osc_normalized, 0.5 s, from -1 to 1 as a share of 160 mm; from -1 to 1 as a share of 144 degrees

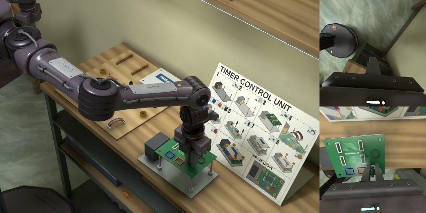R 283 -662 115, 0 0 -100, -11 -99 0, 12. L 454 250 137, 0 -1 -100, 96 29 0, 0. Base. Camera -636 -1239 1307, 59 45 -66, 61 -80 0

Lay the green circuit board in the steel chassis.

[-0.001, 0.005, -0.090, -0.004, -0.002, 0.000, 1.00, 0.000, 0.000, 0.000, 0.000, 0.000, 0.000, 1.00, 0.000, 0.000, 0.000]
